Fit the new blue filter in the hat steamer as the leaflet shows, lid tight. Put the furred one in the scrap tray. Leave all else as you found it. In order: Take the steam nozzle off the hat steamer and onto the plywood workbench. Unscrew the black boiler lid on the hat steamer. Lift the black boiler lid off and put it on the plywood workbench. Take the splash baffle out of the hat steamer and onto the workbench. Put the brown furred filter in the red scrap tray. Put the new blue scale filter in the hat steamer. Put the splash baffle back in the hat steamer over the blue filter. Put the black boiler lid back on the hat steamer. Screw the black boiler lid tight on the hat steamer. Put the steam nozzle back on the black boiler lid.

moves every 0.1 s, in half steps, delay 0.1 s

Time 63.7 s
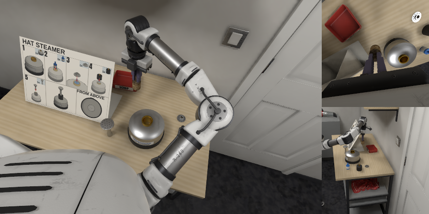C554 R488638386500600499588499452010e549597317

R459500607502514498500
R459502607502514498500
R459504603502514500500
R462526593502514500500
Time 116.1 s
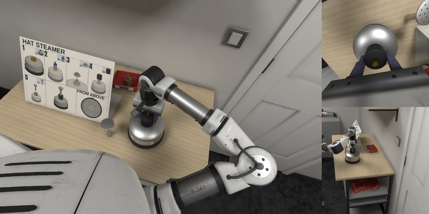C554 R504657346500600499409500541056e571603285

R500496500502604500500e502508502
R500496500502584500500
R500496500502566500500e495484494
R500496500502558500500e498496498
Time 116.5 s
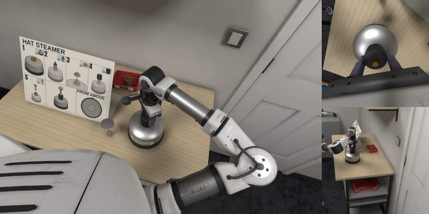C554 R504657346500600500457500590056e571604285

R500496500500548500500e503514506
R500496500500528500500
hold
hold
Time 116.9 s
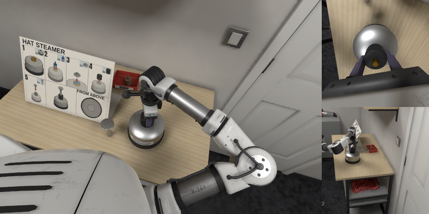C554 R504657346500600500484500599057e571605285

R500496500500508500515
hold
hold
hold
hold
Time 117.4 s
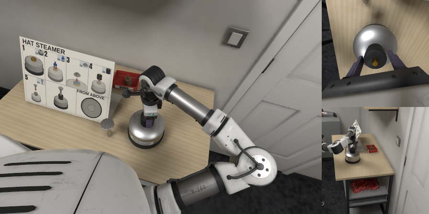C554 R504656346500600500486500599072e571604285

hold
R496500498500502500512
R476500496500494500500
R451500492500486500500
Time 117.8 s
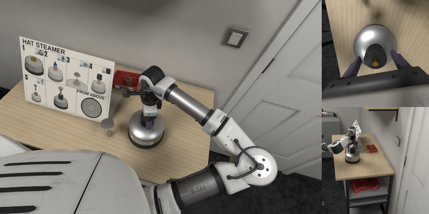C554 R503656346500600500487500599084e571604285

R423500489500478498500e475490556
R403500486500474500500e466490571
R393500485500470500500e455486580
R391500485500470500500e450498590
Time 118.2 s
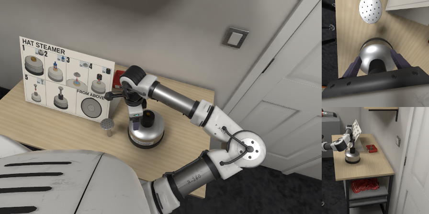C554 R487656344500600500472500596084e566602295

R393500485500470500500e445518600
R399500485500472502500e442518591
R427508490500476502500
R458514492500484500500
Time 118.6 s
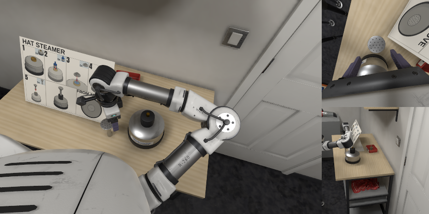C554 R467656341500600500453500588084e555603314

R482514496500490500500
R492508499
hold
hold
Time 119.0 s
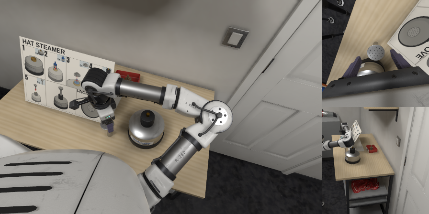C554 R463659340500600500448500585084e551603319

R500500500
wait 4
R500504500
hold
hold
hold
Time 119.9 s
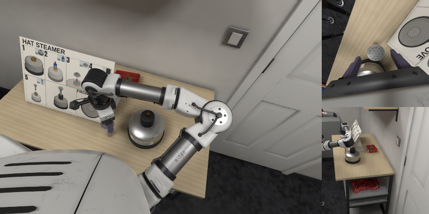C554 R463659340500600500448500585084e551604319

R502520500500500500486
R502538502
R502544502
R500534502
R500520500
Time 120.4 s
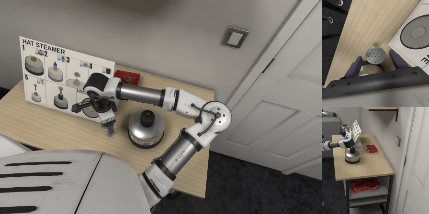C554 R463665340500600500448500585070e551606320

hold
hold
R500500500502500500470
hold
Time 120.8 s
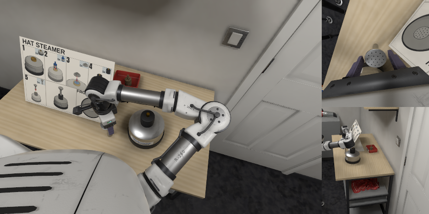C554 R463667340500600500448500585070e552607320

hold
hold
R500498500
R500484500
R500472500
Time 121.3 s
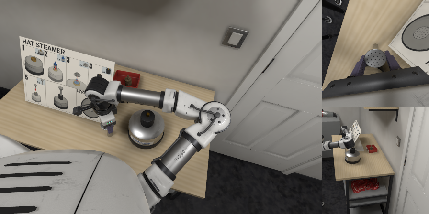C554 R463667340500600500448500585054e552607320

R500468500
R500476500
R500484500e502502500
R500492500
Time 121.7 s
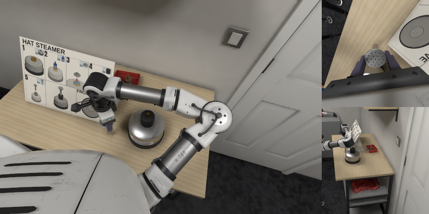C554 R463662340500600501448500585054e551604319

hold
hold
R500472500
R500440500
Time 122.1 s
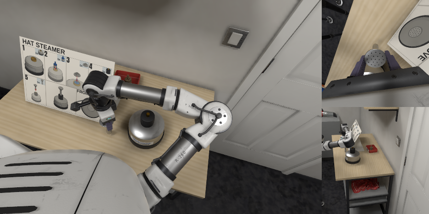C554 R463661340500600501448500585054e551605319

R502408500
R504394500
R518388502e500468480
R534394503
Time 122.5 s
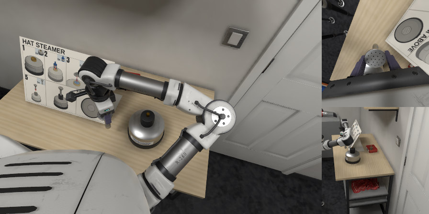C554 R464645341500600501448499585054e550598316

R560410507
R581426511498500500500
R599452515
R609474515
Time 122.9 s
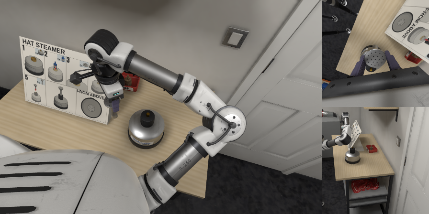C554 R474626342500600500448500585054e555595309

R613490516e552518430
R609496515e544512430
R585500511e530498436
R556502507e516488449
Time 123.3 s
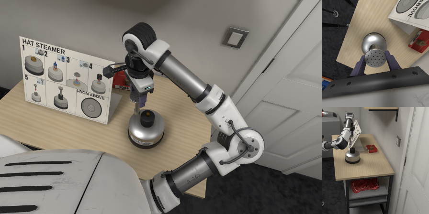C554 R496623345500600500448500585054e564599296

R530500505e505484468
R514498503e503494486
Re502500496
hold
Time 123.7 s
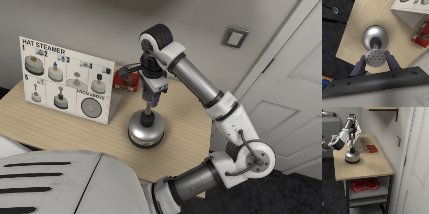C554 R504623346500600500448500585054e566597289

hold
R500500500
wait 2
R500510500
R500518500
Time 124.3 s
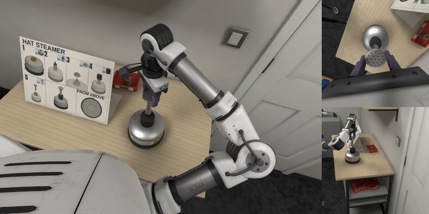C554 R504623346500600500448500585054e567597289

R500522500
R500520500
R500518500
R500516500
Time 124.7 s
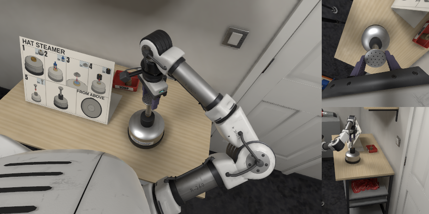C554 R504627346500600500448500585054e567599289

R502518500
R502520500
R502518500
R500520500
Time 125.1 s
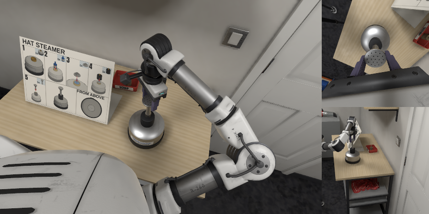C554 R504629346500600501448499585054e568600289

R500518500
hold
R502516500
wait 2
R502510500
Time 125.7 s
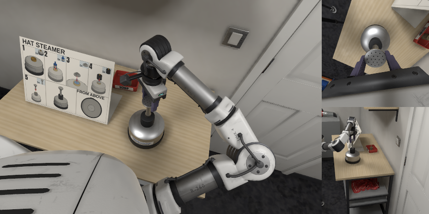C554 R504630346500600501448500585054e568600289

R502506500
R502500500
R500498500
R500496500
hold
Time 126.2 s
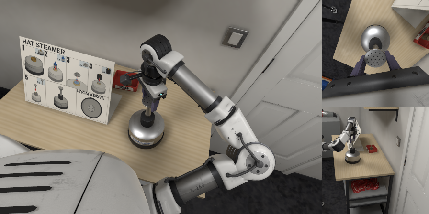C554 R504630346500600500448500585054e568600289

hold
R502496500500500500526
hold
hold
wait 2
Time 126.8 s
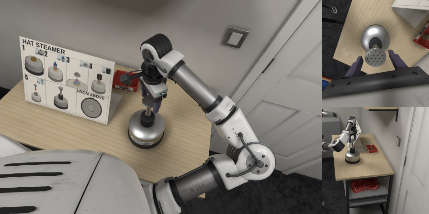C554 R504630347500600500448500585079e568600289

hold
R498488498500500500530
R498464498
R478450502
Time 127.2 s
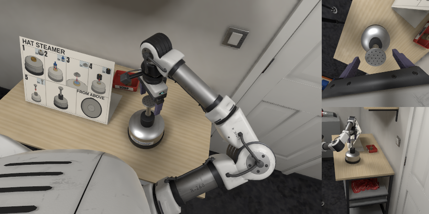C554 R504628346500600500448500585101e568600289

R443458505
R413476509e456462550
R397490509e449464558
R393498509e446470564
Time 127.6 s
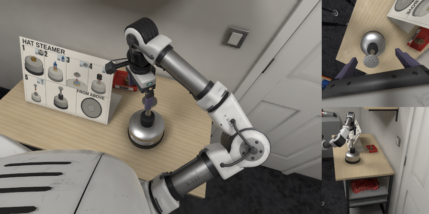C554 R492621347500600500448500585110e562592294

R395500509e445490578
R411502508e452500570
R437502507e462498547
R464500503
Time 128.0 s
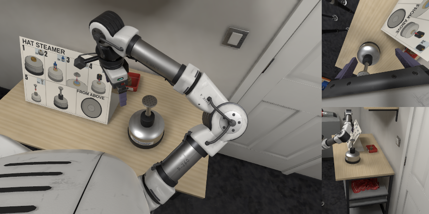C554 R473621349500600500448500585110e551589308

R482498500
R492500501
hold
hold
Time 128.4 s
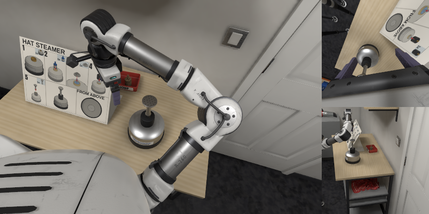C554 R469621349500600500448500585110e547588311

hold
hold
hold
hold
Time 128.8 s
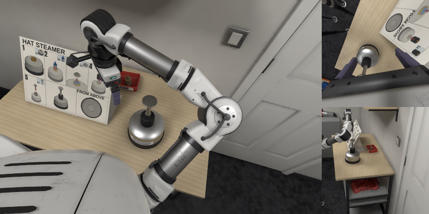C554 R469621349500600500448500585110e548588311

hold
hold
hold
hold
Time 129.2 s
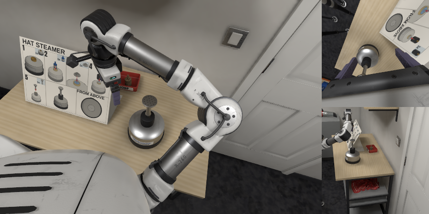C554 R469621349500600500448500585110e548588311

done
